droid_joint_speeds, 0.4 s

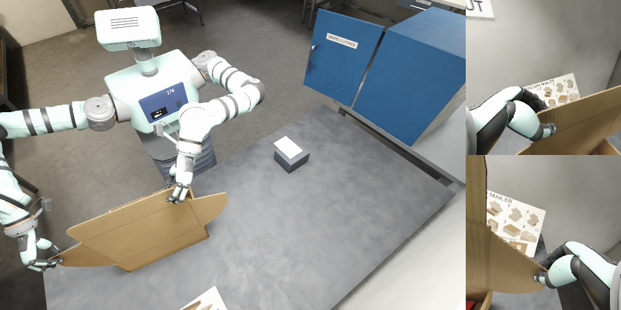R joints 71 115 -72 108 102 -50 73, 459 -496 278, 19 28 -94, 83 -55 0, 0, tips 12 34 104, 17 42 105, 2 46 105. L joints 98 27 -55 80 91 -71 101, 529 -154 395, -12 -66 -74, -99 17 1, 20, tips 13 -23 104, 18 -56 106, 3 -56 105. Torso joints 295. Base. Camera 884 -138 925, -54 28 -79, 54 84 -7

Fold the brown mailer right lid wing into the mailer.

[0.00, 0.00, 0.00, 0.00, 0.00, 0.00, 0.00, 1.00, 0.000, 0.000, 0.000, 0.000, 0.000, 0.000, 0.000, 0.000, 0.000, 0.00, 0.00, 0.00, 0.00, 0.00, 0.00, 0.00, 0.89, 0.000, -0.007, -0.001, 0.000, 0.009, -0.001, 0.000, 0.006, 0.000, 0.000, 0.000, 0.000, 0.000]
